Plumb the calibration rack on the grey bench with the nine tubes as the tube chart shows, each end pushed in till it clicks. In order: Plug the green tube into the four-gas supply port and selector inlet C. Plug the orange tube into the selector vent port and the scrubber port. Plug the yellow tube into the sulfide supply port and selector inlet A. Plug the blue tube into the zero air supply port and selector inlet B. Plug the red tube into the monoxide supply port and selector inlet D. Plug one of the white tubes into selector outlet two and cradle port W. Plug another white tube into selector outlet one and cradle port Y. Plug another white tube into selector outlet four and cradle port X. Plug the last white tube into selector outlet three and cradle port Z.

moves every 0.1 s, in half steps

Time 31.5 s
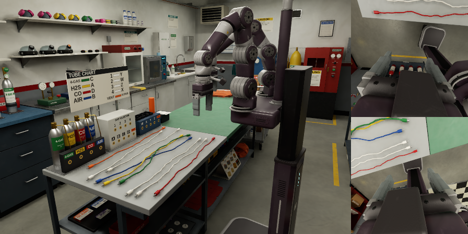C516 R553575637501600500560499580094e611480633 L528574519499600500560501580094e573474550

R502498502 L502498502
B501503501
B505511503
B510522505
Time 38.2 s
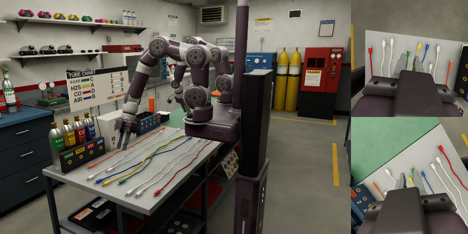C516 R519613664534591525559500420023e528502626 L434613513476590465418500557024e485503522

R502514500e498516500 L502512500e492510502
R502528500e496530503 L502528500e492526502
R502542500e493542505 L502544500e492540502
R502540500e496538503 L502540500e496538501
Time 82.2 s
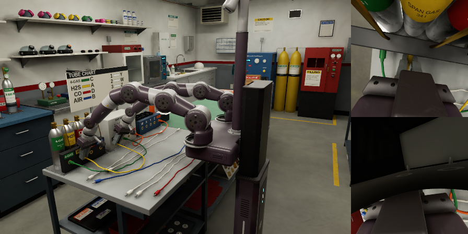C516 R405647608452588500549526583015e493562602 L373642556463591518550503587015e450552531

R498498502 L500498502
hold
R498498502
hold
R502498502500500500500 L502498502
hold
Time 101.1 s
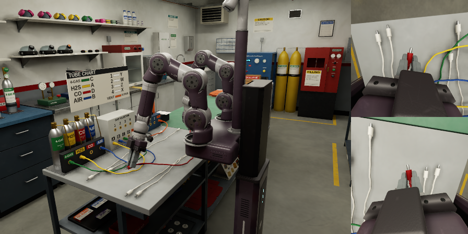C516 R520638647507592539599498487015e538520611 L442636518472592473435502576015e484520525

R361500474492448502500 L420494572503554493500
R363502474492448502500 L422496572505554493500
R364502473490448502500 L424496572505554493500
R362502470490446500500 L422496572505556493500
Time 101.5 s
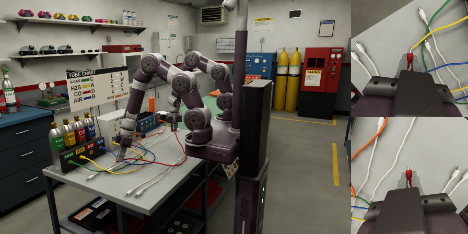C516 R491638642494594534597497524015e524522611 L425636534469594486468503595015e474520530

R362504470492448500500 L422496572505556493500
R364504471492448502500 L424496572505556493500
R368502472490448502500 L426496569505554495500
R375502475493452503500 L431498566506550499500
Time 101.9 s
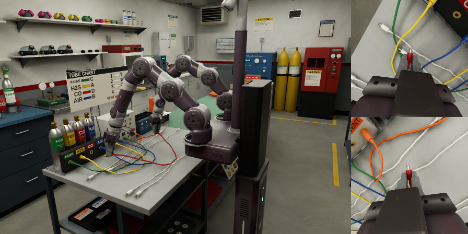C516 R462639636485596524581499558015e511527610 L409635549472596500508502600015e465525533

R386508481497456505500 L436502561506544501500
R407512492502464508500 L445508551505538505500
R423514501504472511500 L449512544506532509500
R434518509507476513500 L453516540507526513500
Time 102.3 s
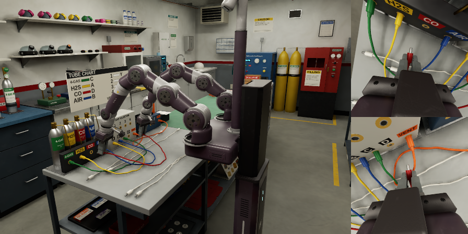C516 R441642633475595518563502577015e503537610 L396637560471595511535500594015e459533536

R441522513509478515500 L455520539507524515500
R452522513509482515500 L459520532507522515500
R460518514509486513500 L468516524507516513500
R479510508505492507500 L484508513503508507500
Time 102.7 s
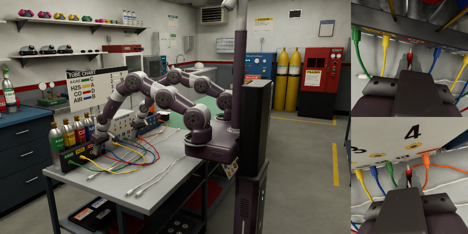C516 R429646635464591519552502585015e499545611 L387641567465591520549500587015e455541537

R497502505 L496502503
L502498500
hold
R502500502 L502498500
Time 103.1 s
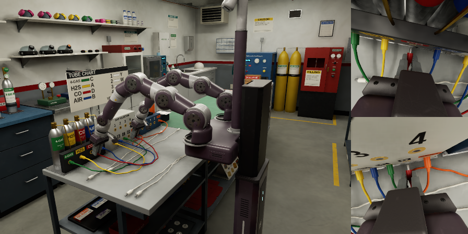C516 R428647636463591520551502586015e499546611 L386642568464591521550500587015e455542537

hold
hold
L504496499
hold
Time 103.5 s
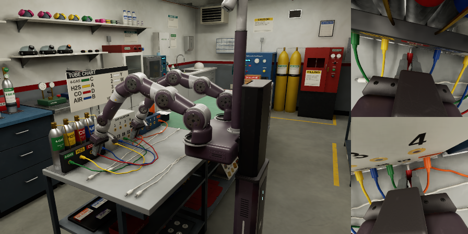C516 R428647636463591520551502586015e498546612 L386642568464591521550500587015e455542537

hold
hold
R502498500 L503498504
R498496500 L499496506
R494494501 L498496509
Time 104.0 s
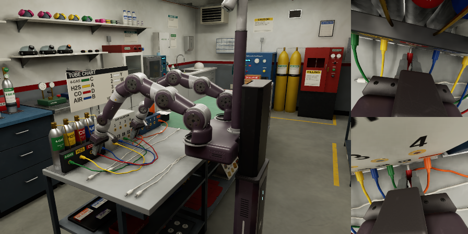C516 R428647636463591520551502586015e498546612 L386642568464591521550500587015e455542538

R493496503 L497496507
R494496503 L495496505
R495496505 L493498505
R493496505 L495498505
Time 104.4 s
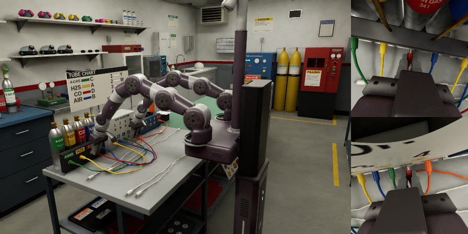C516 R426646637463591520551502586015e498547612 L385641570464591521550500587015e454543538

R493498505 L495498505
R491498506500498502500 L491498508
R489498508 L489498508502502502500
R487498509 L485498509
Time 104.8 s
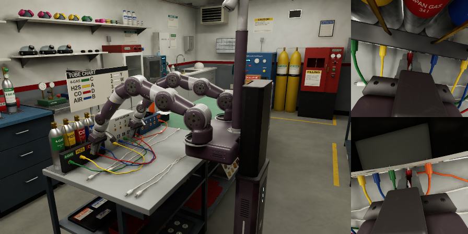C516 R425646638464591519551502586015e497549612 L383642570464591521550500587015e454545538

R487498509 L487498509
R485498509 L486498511
R482498512 L482498512
R480498512 L480498514
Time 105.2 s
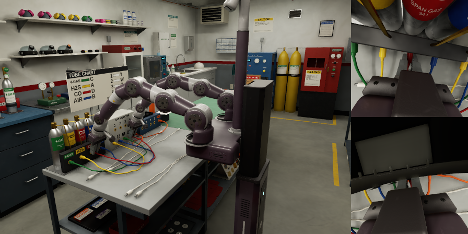C516 R424646638464591519551502586015e497551613 L383641571465591521550499586015e453547539

R478498512 L478498514
R483498509 L482496512
hold
R485498509 L484496511
